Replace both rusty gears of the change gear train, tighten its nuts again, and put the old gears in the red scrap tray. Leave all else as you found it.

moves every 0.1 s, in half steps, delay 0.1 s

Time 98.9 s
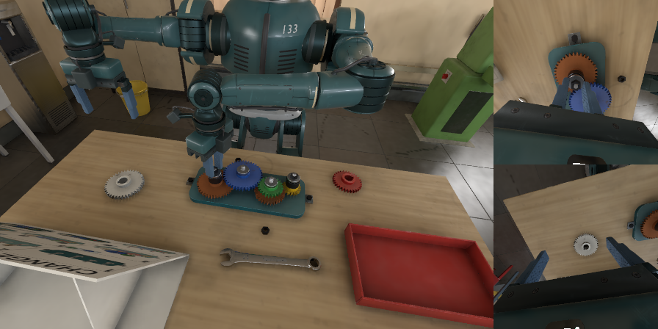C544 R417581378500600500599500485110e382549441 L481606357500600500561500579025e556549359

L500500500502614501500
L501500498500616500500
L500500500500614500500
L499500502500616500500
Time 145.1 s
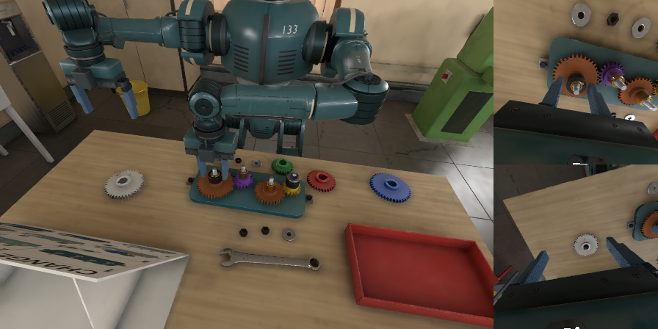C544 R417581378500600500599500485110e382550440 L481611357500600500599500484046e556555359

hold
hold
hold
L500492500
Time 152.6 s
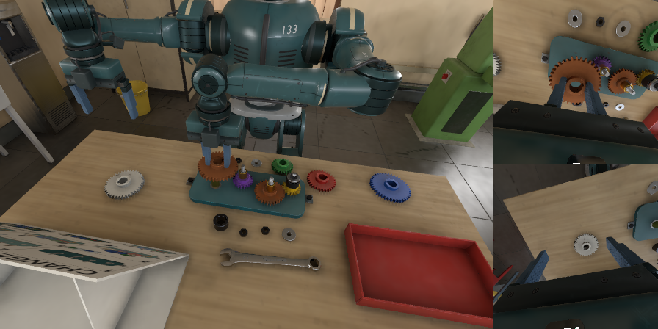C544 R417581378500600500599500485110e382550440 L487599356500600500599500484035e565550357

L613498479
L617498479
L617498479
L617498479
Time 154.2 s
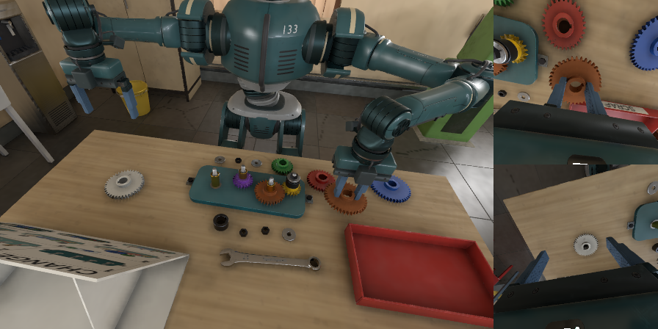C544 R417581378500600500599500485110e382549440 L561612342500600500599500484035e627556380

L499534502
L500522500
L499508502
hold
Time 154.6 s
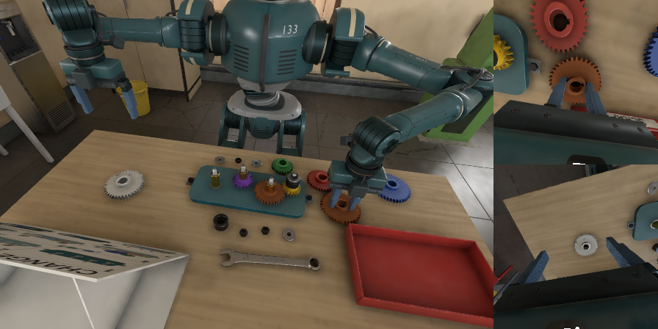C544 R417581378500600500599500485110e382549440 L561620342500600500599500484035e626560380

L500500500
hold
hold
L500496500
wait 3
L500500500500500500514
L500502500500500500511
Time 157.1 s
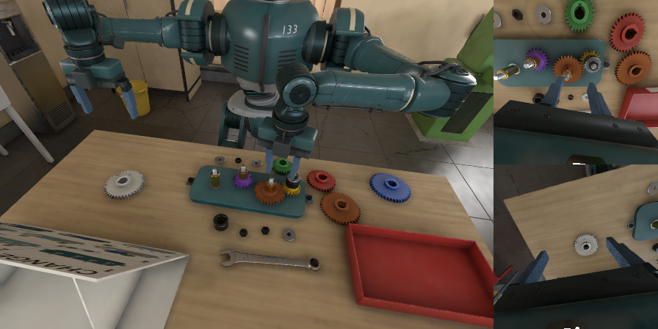C544 R417581379500600500599500485110e382550440 L519599349500600500592500461046e595551360

L488564504500502500500
L499566502500502500500
L500556500
L500538500
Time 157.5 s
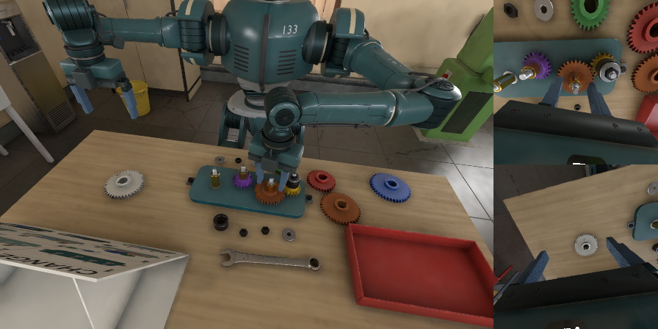C544 R417581378500600500599500485110e382550440 L516612350500600500591500459046e591557359

L500524500
hold
L500504500500500500479
hold
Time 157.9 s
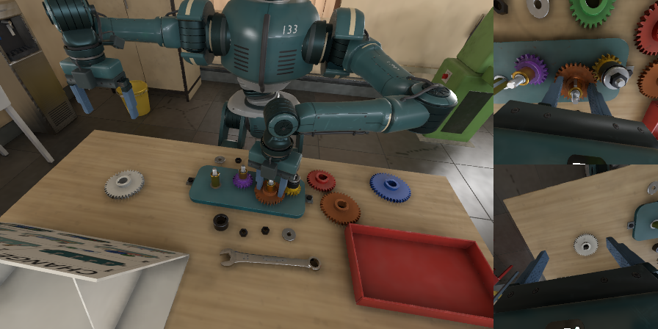C544 R417581378500600500599500485110e382550440 L516616350500600500591500458046e591560360

hold
hold
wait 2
L501494498
L500476500
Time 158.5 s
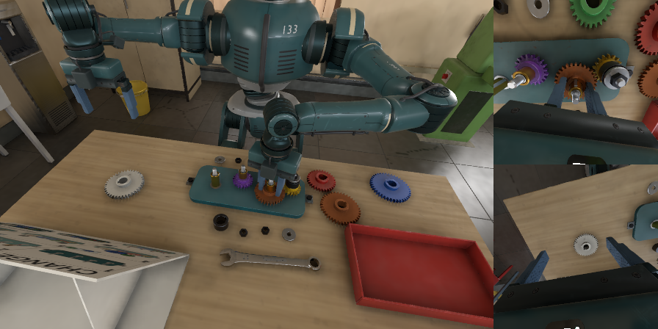C544 R417581379500600500599500485110e382550440 L516616350500600500591500458035e591560360

L500454500
L500436500
L500432500
L498440499
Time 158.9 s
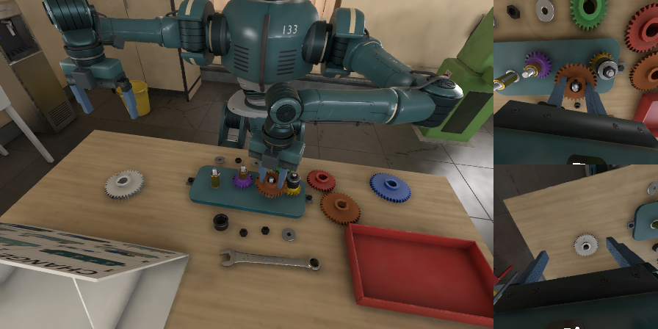C544 R417581378500600500599500485110e382550440 L516607350500600500591500458035e591556359

L500458500
L500478500
hold
hold
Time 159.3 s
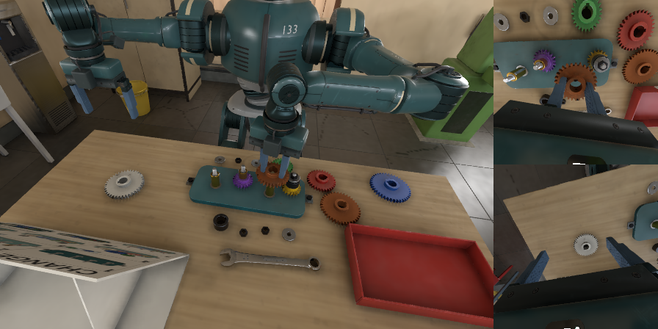C544 R417581378500600500599500485110e382550440 L516599350500600500591500458035e591552359

L519498497500498500500
L545500492500496500500
L575500487500494500500
L597502483500492500500
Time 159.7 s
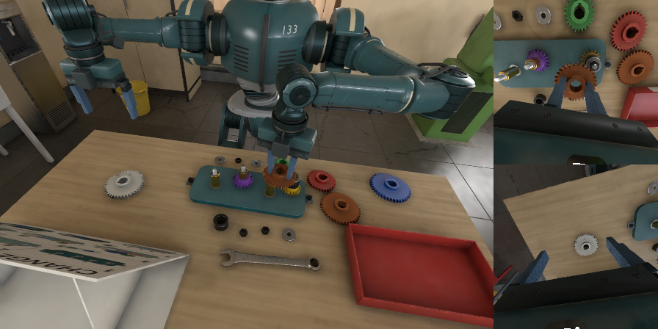C544 R417581378500600500599500485110e382550440 L522600349500600500592500460035e595552360

L610502482500490500500
L614502480500490500500e593500553
L614502480500488500500e586496558
L616502481501488498500
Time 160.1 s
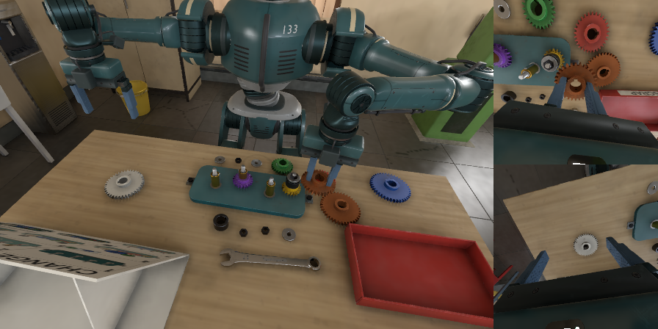C544 R417581378500600500599500485110e382550440 L546600344499600500594501467035e614553370

L616502481501488498500
L613502481500488500500
L609502481498488499500
L597504483498490499500
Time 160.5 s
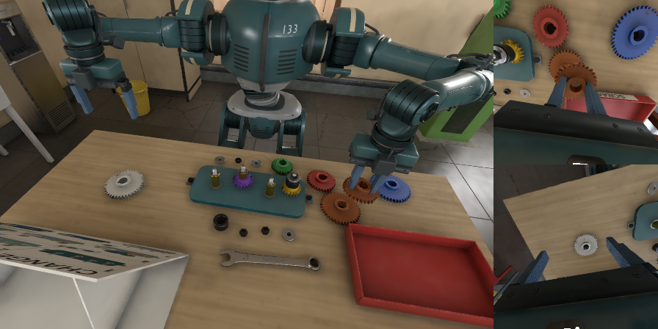C544 R417581378500600500599500485110e382550440 L570601340499600500597501475035e630554383

L578514486501492498500
L561528489501492498500
L539548493500494500500
L516562499500496500500
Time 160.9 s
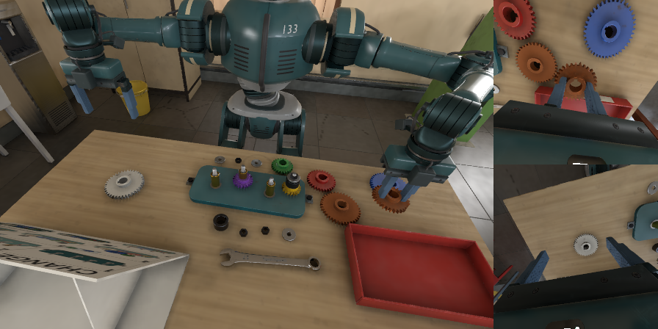C544 R417581378500600500599500485110e382550440 L586606337500600500598500481035e637555392

L503562500500496500500
L497552500
L497536500
L499524502
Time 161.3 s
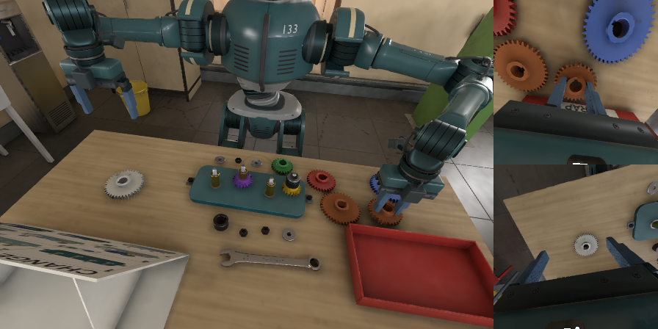C544 R417581378500600500599500485110e382550440 L587619337500600500599501483035e637558393

hold
L500502500
L500502500500500500500
hold
hold
L500498500
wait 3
L500502500500500500514
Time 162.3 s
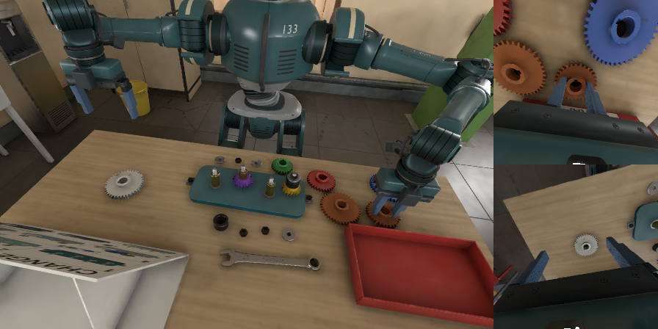C544 R417581378500600500599500485110e382550440 L587620337500600500599500484035e637559393

L500504500500500500511
hold
hold
L502498501
L502480501
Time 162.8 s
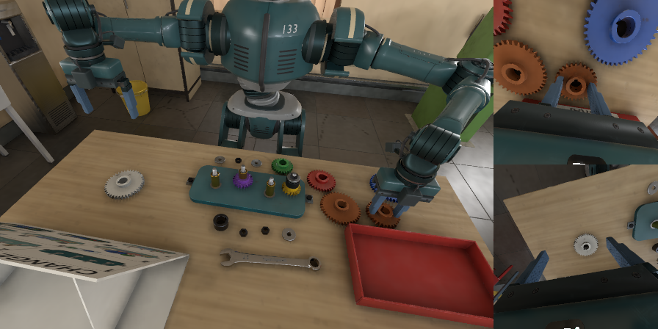C544 R417581379500600500599500485110e382550440 L587620337500600500599500484046e637559393

L497462505
L489452519
L479456537
L470472557
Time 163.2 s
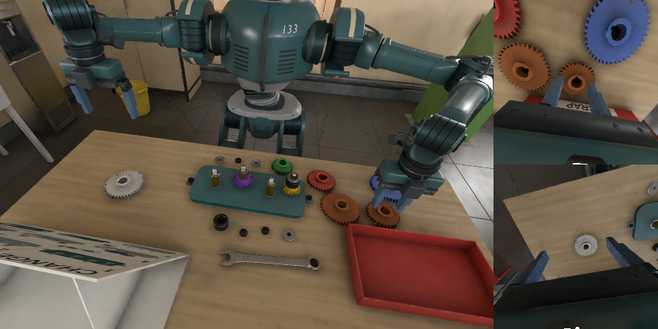C544 R417581378500600500599500485110e382550440 L585613340500600500599500483046e638557395

L464488570
L460496575
L462498571
L466498562
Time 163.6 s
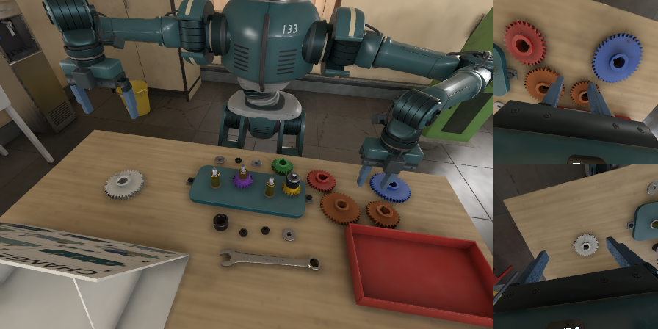C544 R417581379500600500599500485110e382550440 L579610353500600500599500484046e640557397

L474498548
L483500532
L489500519
L494500508
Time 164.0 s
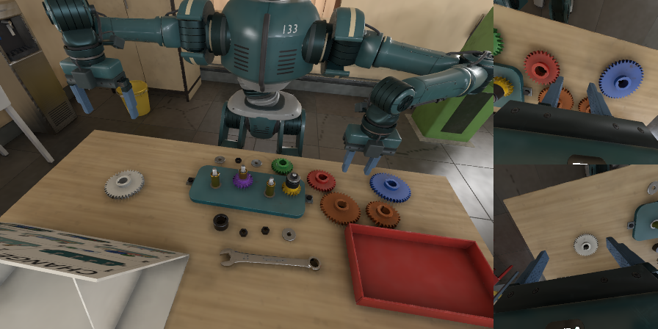C544 R417581379500600500599500485110e382550440 L573610363500600500599500484046e640557398

L498500503
hold
hold
hold
L476504500
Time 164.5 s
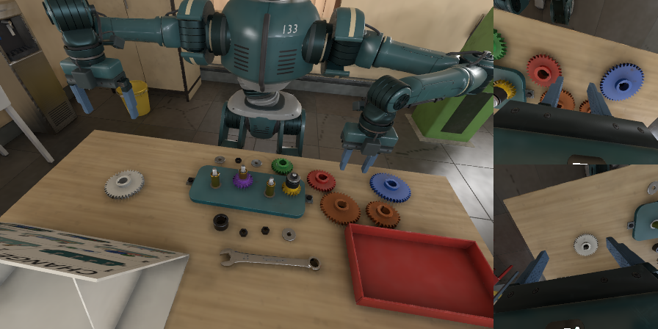C544 R417581378500600500599500485110e382550440 L572610364500600500599500484046e640557398

L448508501
L428512501e458504434
L428512501e453504435
L443510502
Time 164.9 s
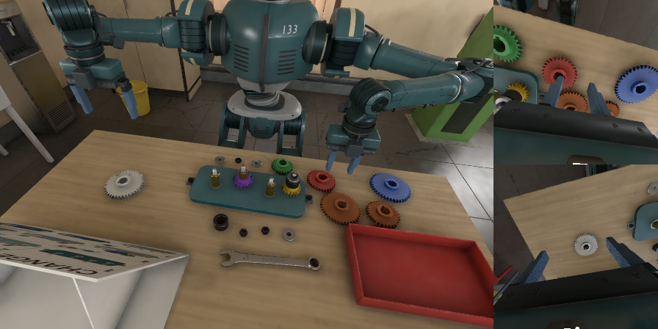C544 R417581378500600500599500485110e382550440 L561612365500600500599500483046e635558389

L462506502
L480504501
hold
hold
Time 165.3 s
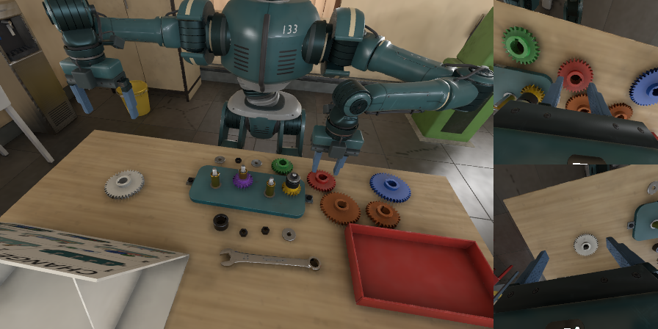C544 R417581378500600500599500485110e382550440 L554613365500600500599500484046e628559381

hold
hold
L500518500
L500536500
L500536500
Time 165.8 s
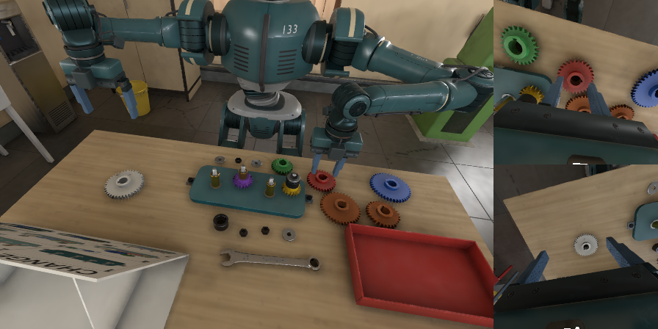C544 R417581379500600500599500485110e382550440 L554615365500600500599500484046e628560381

L500528500
L500514500
L500506500
hold
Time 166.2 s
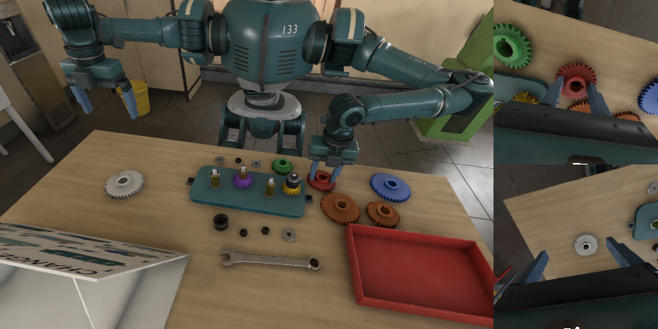C544 R417581378500600500599500485110e382550440 L554620365500600500599500484046e628562381

L500500500500500500479
hold
hold
hold
L500498500
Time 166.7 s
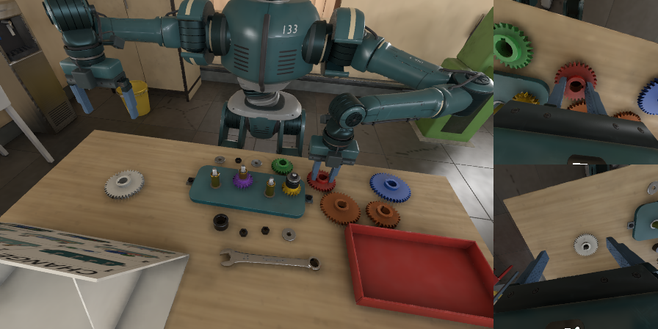C544 R417581378500600500599500485110e382550440 L554620365500600500599500484035e628562382

L500484500
L500468500
L500460500
L500462500
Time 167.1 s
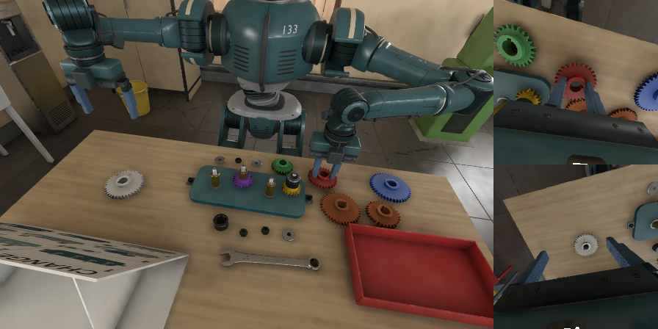C544 R417581378500600500599500485110e382550440 L554615365500600500599500484035e628560381

L500474500
hold
hold
hold
L498474499500488500500
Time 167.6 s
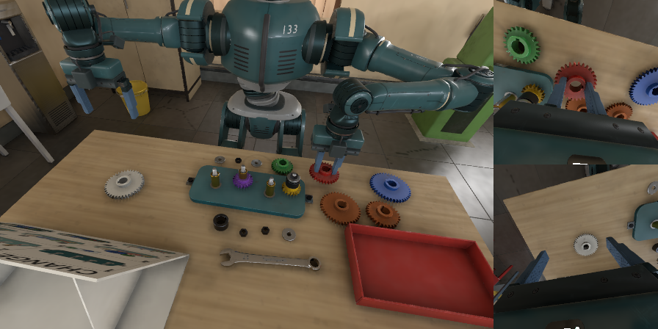C544 R417581378500600500599500485110e382550440 L554612365500600500599500484035e628559381

L494452498500474500500
L475442490498458499500
L453446480498444499500
L422458468500424500500e427476437
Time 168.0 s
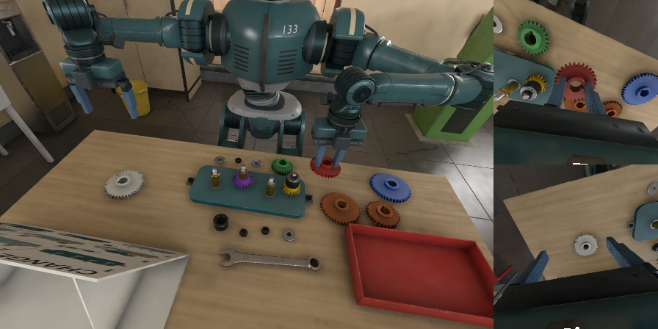C544 R417581379500600500599500485110e382550440 L552605364500600500600500501035e626557379

L403470461500408500500e408478433
L392474459500402500500e394482436
L395476458498406499500e397482448
L407484462497420500500e411484463
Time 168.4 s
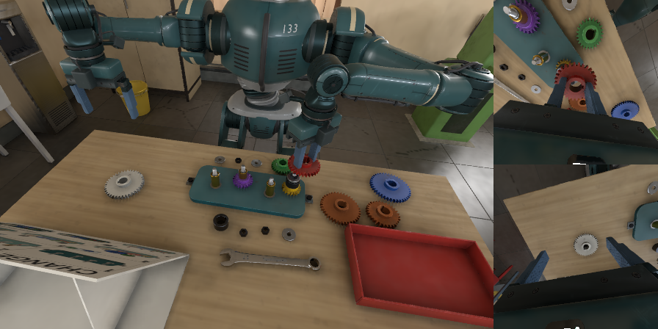C544 R417581378500600500599500485110e382549440 L534597357501600501581499559035e608552366

L422498468499436502500
L451524480499456502500
L477548491499472502500
L492546497499486502500
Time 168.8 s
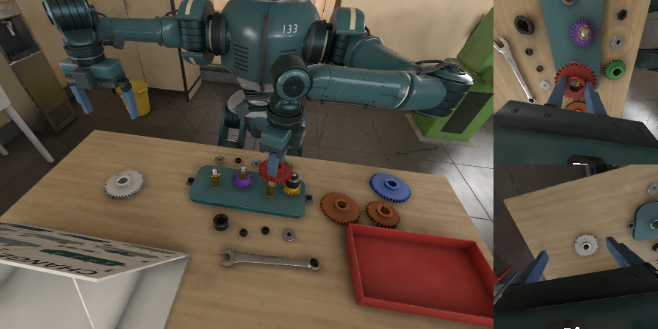C544 R417581378500600500599500485110e382549440 L517598350500600501544499590035e592551359

L500532500
L500514500
hold
hold
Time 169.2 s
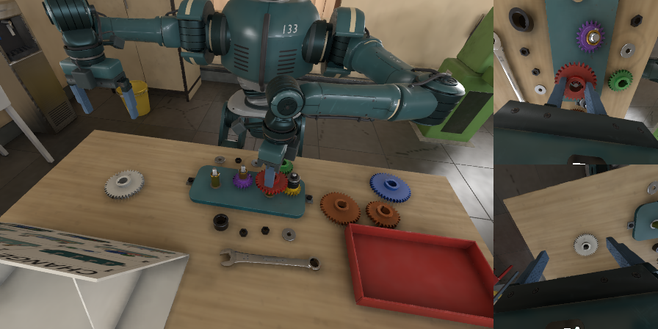C544 R417581378500600500599500485110e382549440 L516605350500600500538500592035e591555359

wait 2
L500502500
L500506500
L500508500
L500508500
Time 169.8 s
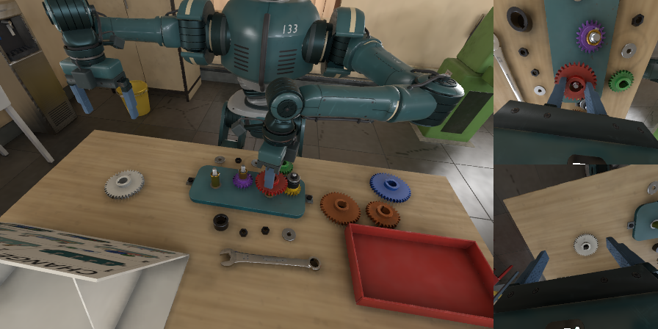C544 R417581378500600500599500485110e382549440 L516606350500600500538500592035e591555359

L500508500
L500510500
L500508500
L500508500
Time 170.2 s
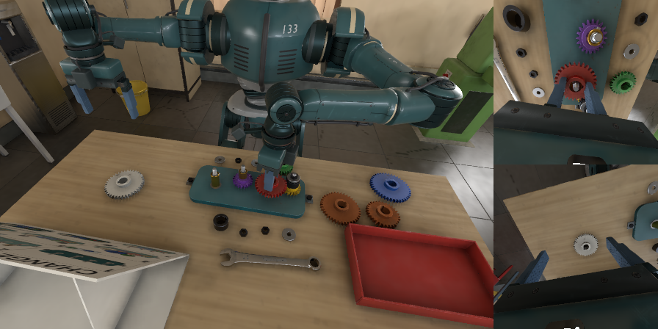C544 R417581378500600500599500485110e382549440 L516609350500600500538500592035e591557359

L500508500
L502510501
L502508501
L500508500
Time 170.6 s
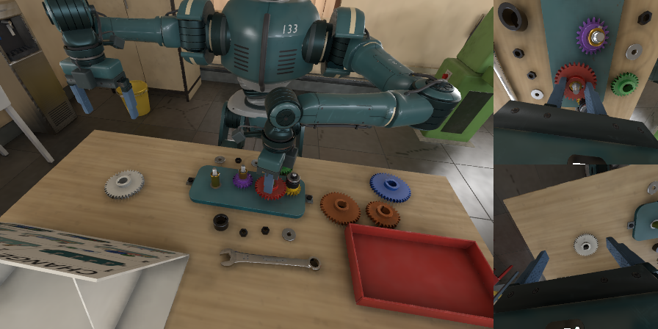C544 R417581378500600500599500485110e382549440 L516611350499600500538500592035e591558360

L500508500
L500510500
L500510500
L500508500
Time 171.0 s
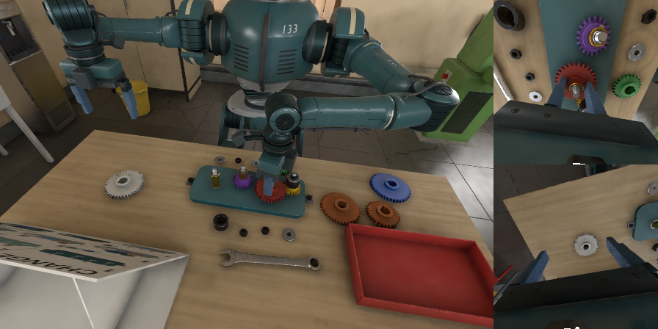C544 R417581378500600500599500485110e382549440 L516613350499600500538500592035e592559360

L500508500
L500508500
L500510500
L500508500
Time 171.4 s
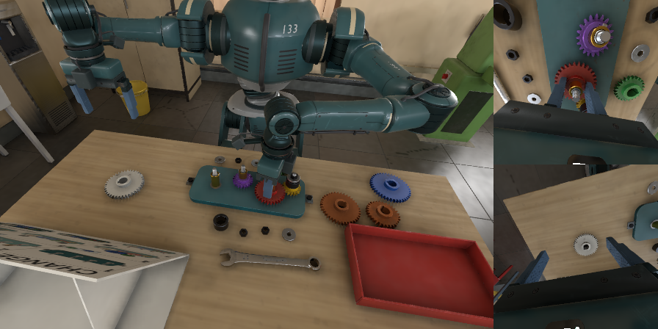C544 R417581378500600500599500485110e382549440 L516616350499600500538500592035e591560360

L500506500
hold
L502506501501500498500
hold
hold
L500498500500500500500
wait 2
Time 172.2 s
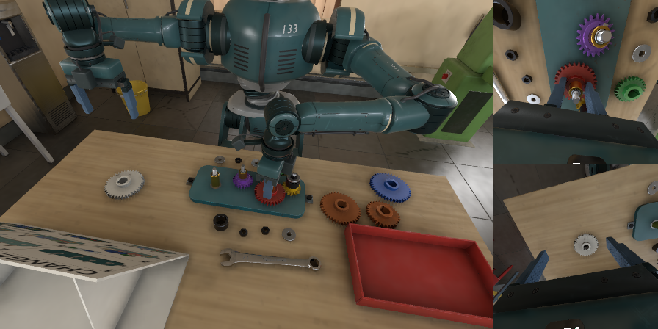C544 R417581378500600500599500485110e382550440 L516616350499600500538500592035e592560360

hold
L500504500500500500514
R501502498500500497460 L500504500501500498511
R504516488500500497460 L502484501
R504536473500500500460 L500460500
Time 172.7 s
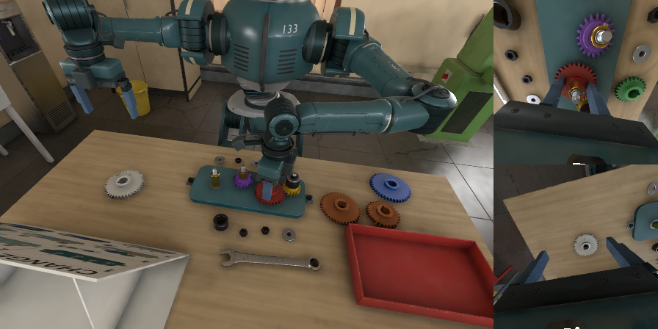C544 R417581378501600500599499485101e382550440 L516616350500600500538500592046e591560360

R505558455500500500460 L500436500
R506574443500500500460 L503426500500504500500
R506580439500502500468 L517430500500512500500
R507576441 L540442499500522500500
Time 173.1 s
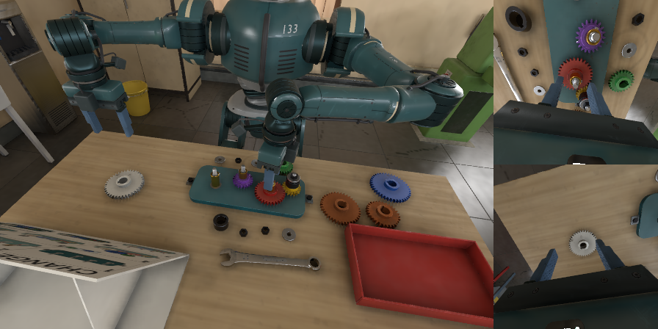C544 R418592370501600500599499485069e383552435 L517604350500600500539500592046e591555359

R507564451 L569466499500534500500
R506552460 L593488499500544500500
R505536472 L612500500500554500500
R503522482 L622500500500562500500
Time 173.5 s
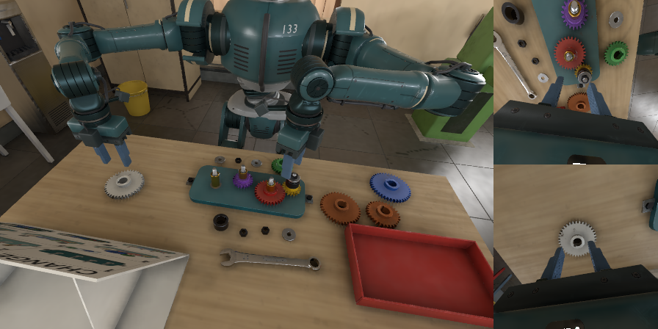C544 R419606359501600501599500484046e386556426 L530596350500600500560500580046e604552364

R501510491 L626498501503568500500
L625498499503570500500
L623498498500570500500
L625500499500570500500
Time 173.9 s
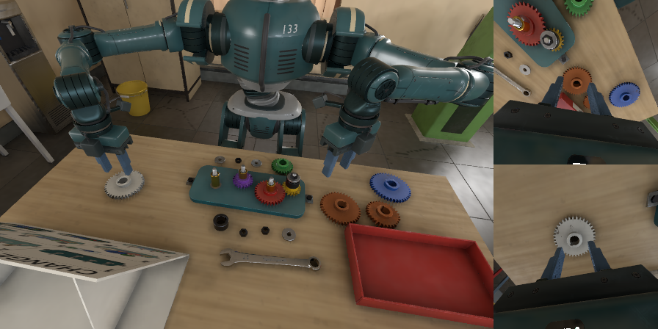C544 R419609357500600500599500484046e386557424 L556596350499600500590501544046e625553378

L619500500501562498500
L608500500501552498500
L592500498500542497500
L573498500498530499500
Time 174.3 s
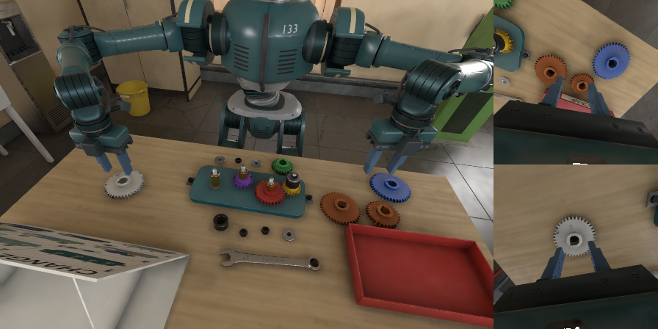C544 R419609357500600500599500484046e386557424 L583596349500600500600500497046e641554399

L552498499500520500500
L532500500500512500500
L516500499
hold
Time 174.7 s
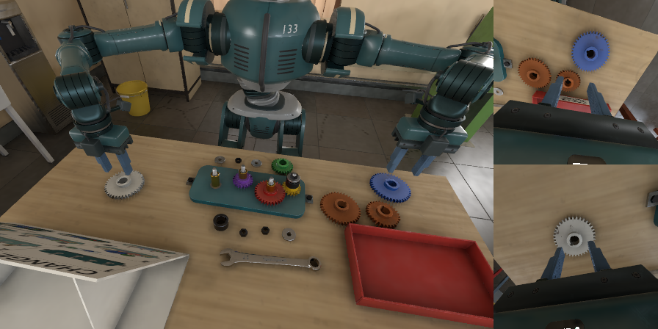C544 R419609357500600500599500484046e386557424 L593596349500600500599500484046e643554404

L500500500
hold
R500504500
R499518502
R498534503
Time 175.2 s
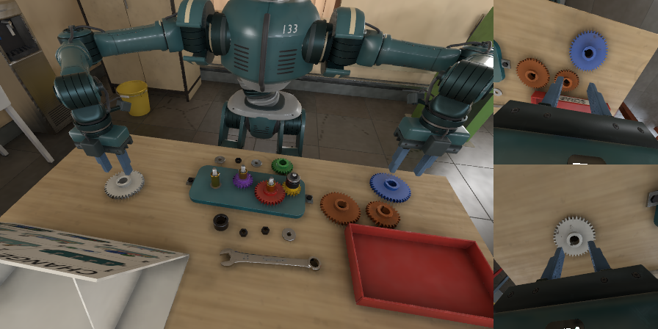C544 R419609357500600500599500484046e386557424 L593596349500600500599500484046e643554405

R498544503
R497542500
R499534502e500500500
R500522500e500498500
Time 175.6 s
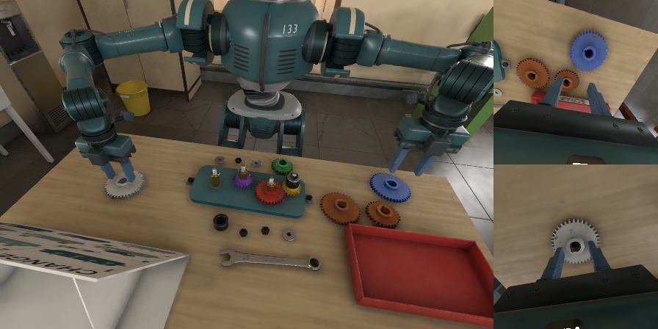C544 R419617357500600500599500484046e386560425 L593596349500600500599500484046e643554405

R500510500
hold
hold
R500500500500500500479
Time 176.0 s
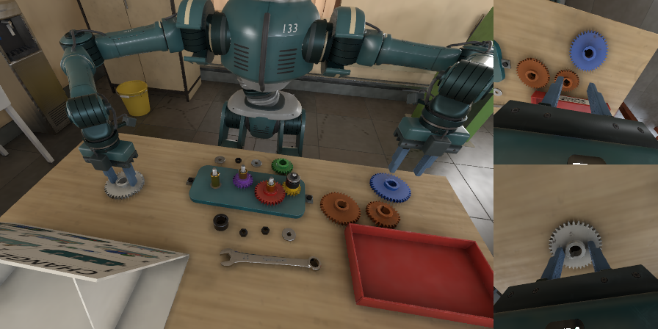C544 R419621357500600500599500484046e386560425 L593596349500600500599500484046e643553405

hold
hold
hold
R500496500
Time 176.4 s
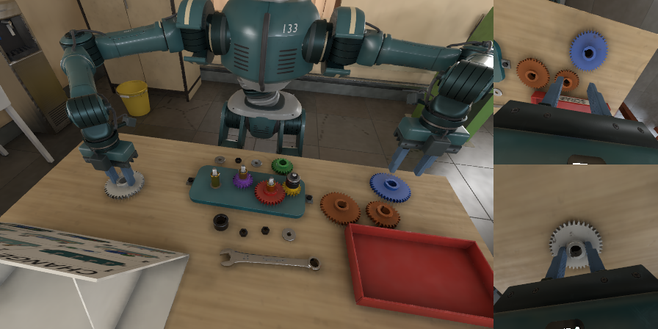C544 R419620357500600500599500484035e386560425 L593596349500600500599500484046e643553405

R500484500
R500468500
R500456500
R500456500
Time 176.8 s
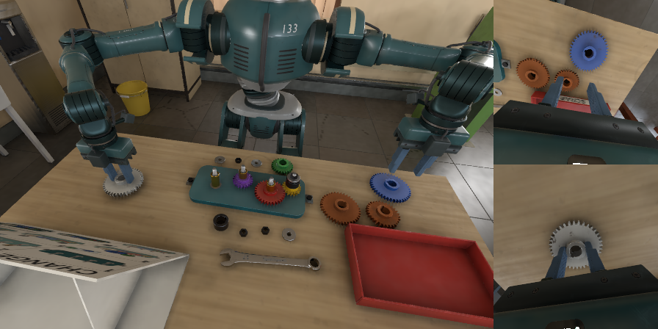C544 R419617357500600500599500484035e386559425 L593596349500600500599500484046e643554405

R500472500
hold
R500496500
hold
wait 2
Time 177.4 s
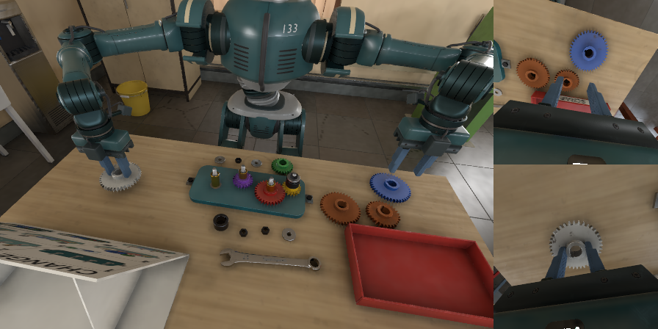C544 R419612357500600500599500484035e386557425 L593596349500600500599500484046e643553405

R500476500500518500500
R504454501500538500500
R524444500499558502500
R547450499499574502500
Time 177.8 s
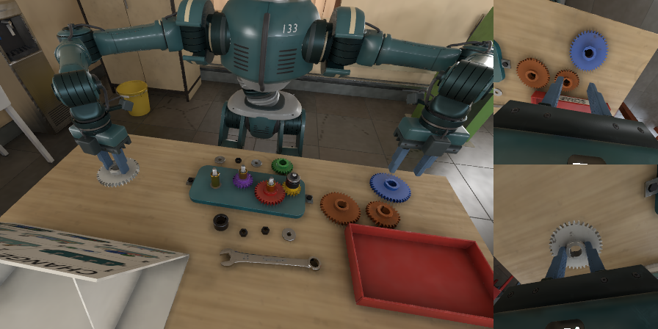C544 R421605357500600500591500459035e386556424 L593596349500600500599500484046e643553405

R564468499500588500500
R578484501501600498500
R580494500500604500500e521494456
R579494499500606500500e524492456
